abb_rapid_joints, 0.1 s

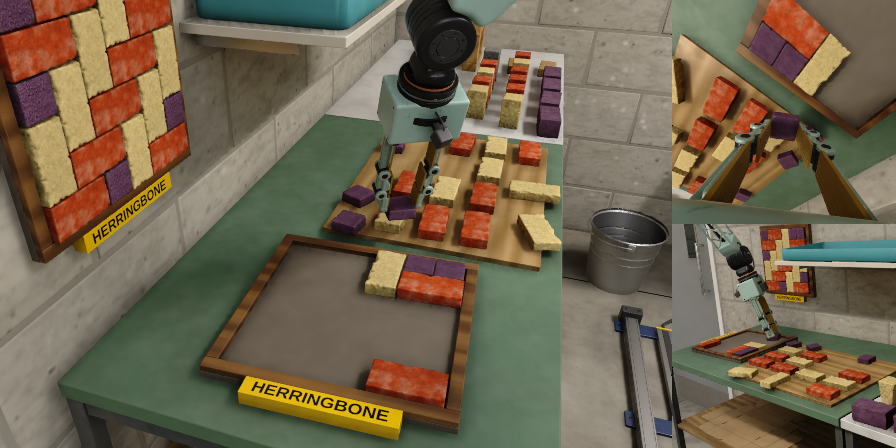R joints -1 33 109 -31 32 86, 805 -81 114, 17 -28 -95, 86 52 0, 51. Torso joints 29. Base. Camera 621 846 622, 27 -81 -52, -95 -32 1
MoveAbsJ [-1.0,33.1,108.7,-31.5,32.4,85.9], vmax, fine, tool0;
g_MoveTo 50.9;
Set_torso [28.8];
Set_base [0.0,0.0,0.0];

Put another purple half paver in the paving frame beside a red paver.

MoveAbsJ [-5.2,32.6,109.7,-30.1,34.8,93.1], vmax, fine, tool0;
g_MoveTo 40.4;
